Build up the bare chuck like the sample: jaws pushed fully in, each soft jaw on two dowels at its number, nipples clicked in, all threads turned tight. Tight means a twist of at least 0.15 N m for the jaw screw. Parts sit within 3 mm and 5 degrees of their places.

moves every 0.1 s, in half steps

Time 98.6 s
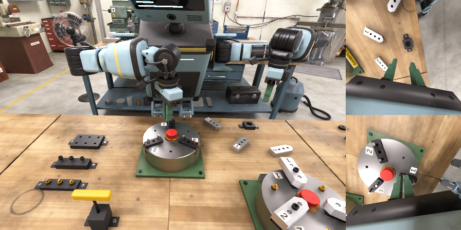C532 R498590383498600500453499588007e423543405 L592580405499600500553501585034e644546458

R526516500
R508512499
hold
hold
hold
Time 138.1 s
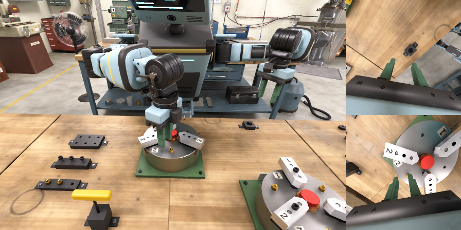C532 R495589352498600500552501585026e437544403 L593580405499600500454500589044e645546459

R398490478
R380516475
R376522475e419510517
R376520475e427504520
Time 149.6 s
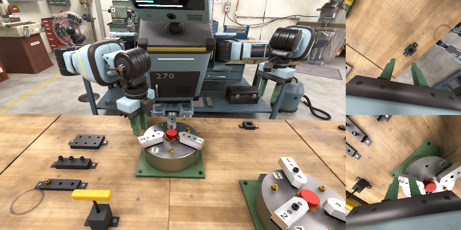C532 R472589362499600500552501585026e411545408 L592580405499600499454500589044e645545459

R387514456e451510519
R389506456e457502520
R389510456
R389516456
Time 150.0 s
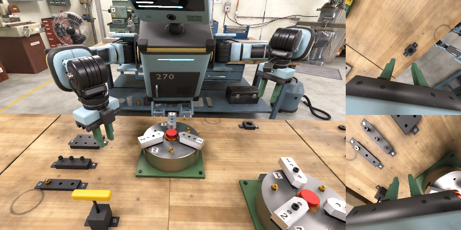C532 R447592352499600500552500585026e401547413 L592580405499600500454500589044e645546459

R389512456
R389512456
R391516458e493502505
R393524459e505502495
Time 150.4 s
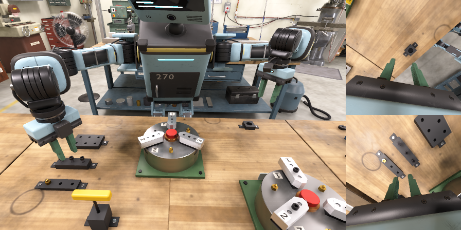C532 R426594343499600501552500585026e398549414 L592580405499600500454500589044e645546459

R410540463
R439562475
R466564485
R487548492
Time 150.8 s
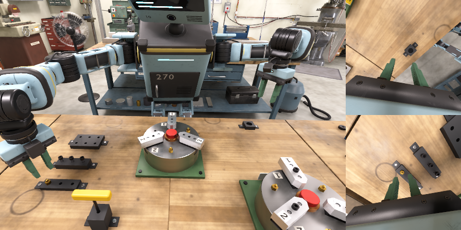C532 R408606336499600501552500586026e400554413 L592580405499600500454500589044e645546459

R498526498
R502510498
hold
hold
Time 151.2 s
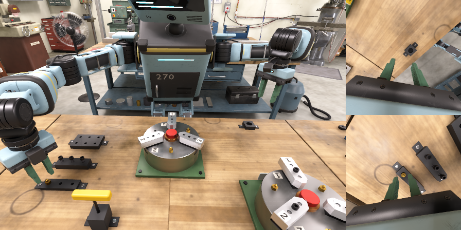C532 R407609336499600500552500586026e400555413 L592580405499600500454500589044e645546459

hold
hold
R500514502
R500526502
R498532500
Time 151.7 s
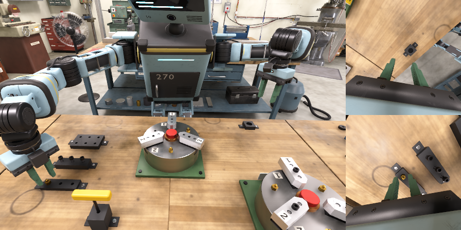C532 R407613336499600500552500586026e400557413 L592580405499600500454500589044e645546459

R500528498
R502516500
R500504500
hold
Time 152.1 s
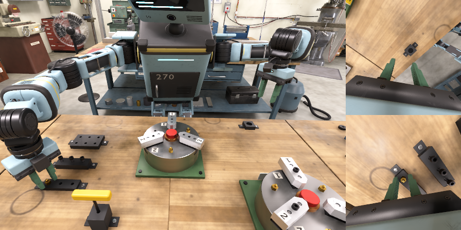C532 R407616336499600500552500586026e400559413 L593580405499600500454500589044e645546459

R500500500500500500474
hold
hold
hold
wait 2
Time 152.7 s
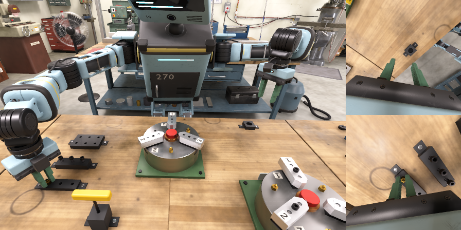C532 R407616336499600500552500586012e400559413 L593580405499600500454500589044e645546459

R500488500
R500472500
R504446503500498500500
R515430508500490500500e491462507
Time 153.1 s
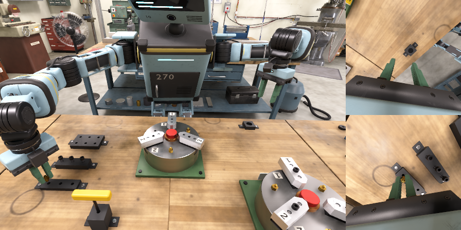C532 R408610336499600500551500586012e399556413 L592580405499600500454500589044e645546459

R545446524500466500500
R575472543500440500500
R592484551500428500500
R599486554502424500500
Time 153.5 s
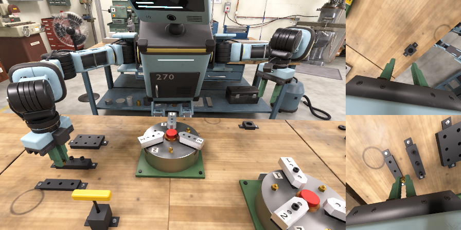C532 R422601344498600499515501599012e394552417 L592580405499600500454500589044e645546459

R603488557502422500500e500492500
R603488557502420498500e504490499
R603486557500420498500e514492490
R603488557500422500500e520496487
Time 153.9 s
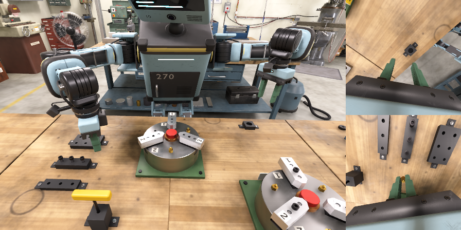C532 R444599357499600499456500590012e395550416 L592580405499600500454500589044e645546459

R603488557502422500500e529496482
R601486557502422498500e535496479
R601488557500422498500e544494476
R601488557500422500500e548488476
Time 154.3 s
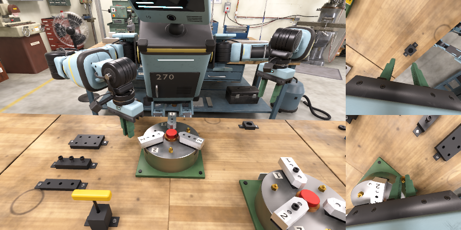C532 R467596370499600499413499549012e402549412 L592580405499600500454500589044e645546459

R594490551500428500500
R579494543502440500500
R552502530502460498500
R526516516500480498500
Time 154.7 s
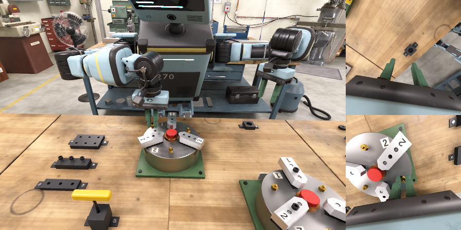C532 R484595379499600500400499506012e412548407 L593580405499600500454500589044e645546459

R507514505
R502506500500498500500
hold
hold
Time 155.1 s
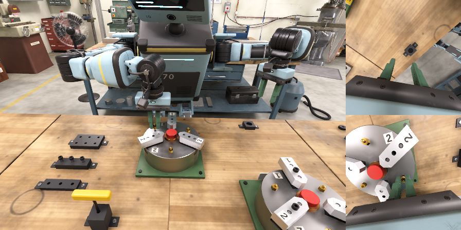C532 R485597380499600500400499502012e413549407 L592580405499600500454500589044e645546459

hold
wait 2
R500504500
R500506500
R500508500
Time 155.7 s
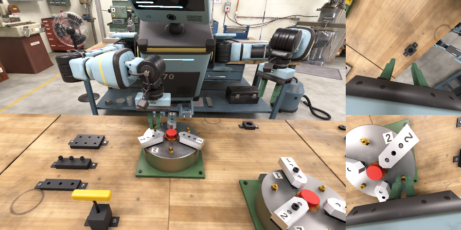C532 R485598380499600500400499503012e413550407 L593580405499600500454500589044e645546459

R500510500
R500512500
R500510500
hold
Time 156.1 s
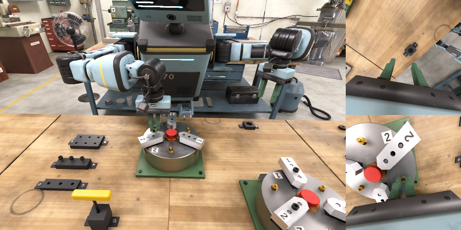C532 R485600380499600500400499503012e413551407 L592580405499600500454500589044e645546459

hold
R500502500500500500510
R500502500500500500506
R500500500
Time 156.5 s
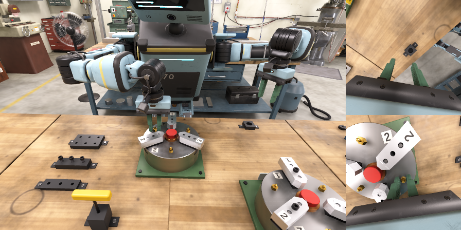C532 R485600380499600500400499503018e413551407 L593580405499600500454500589044e645546459

hold
R500498500
R500492500
R500486500
R500488500
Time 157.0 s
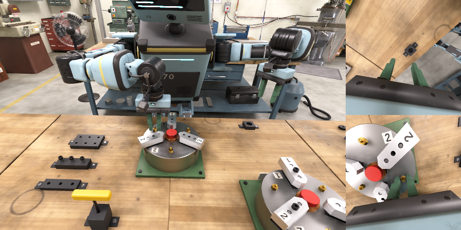C532 R485598380499600500400499503018e413550407 L592580405499600500454500589044e645546459

hold
hold
R500502502500500500482
hold
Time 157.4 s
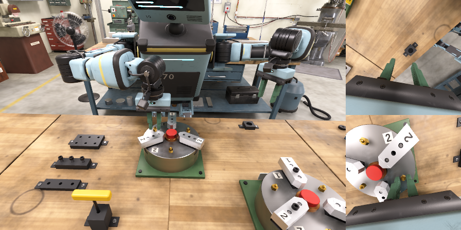C532 R485598380499600500400499503015e413550407 L593580405499600500454500589044e645546459

R500500500
hold
hold
R500508500
R500516500
